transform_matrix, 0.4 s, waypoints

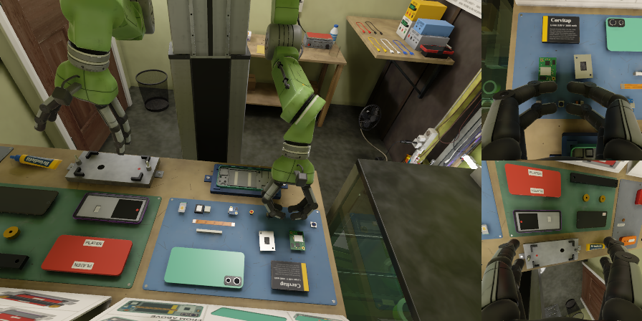R 355 -276 202, 6 -33 -94, -19 -93 31, 126, tips 18 -74 147, 18 74 147, -18 74 147, -18 -74 147. L 486 141 33, 47 -10 -88, -21 -98 0, 12, tips 18 14 130, 18 -14 130, -18 -14 130, -18 14 130. Base. Camera 797 -47 550, -69 15 -71, 14 99 7
right matrix: 0.981 -0.186 0.056 0.355 -0.158 -0.931 -0.330 -0.276 0.114 0.315 -0.942 0.202; gripper: 0.126; thumb: 0.018 -0.074 0.147; index: 0.018 0.074 0.147; middle: -0.018 0.074 0.147; ring: -0.018 -0.074 0.147
left matrix: 0.859 -0.206 0.470 0.486 -0.180 -0.979 -0.101 0.141 0.480 0.002 -0.877 0.033; gripper: 0.012; thumb: 0.018 0.014 0.130; index: 0.018 -0.014 0.130; middle: -0.018 -0.014 0.130; ring: -0.018 0.014 0.130
base: 0.000 0.000 0.000

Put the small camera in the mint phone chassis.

right matrix: 0.981 -0.187 0.057 0.355 -0.158 -0.931 -0.330 -0.276 0.115 0.314 -0.942 0.202
left matrix: 0.859 -0.198 0.472 0.486 -0.172 -0.980 -0.097 0.142 0.481 0.002 -0.877 0.016; gripper: 0.013
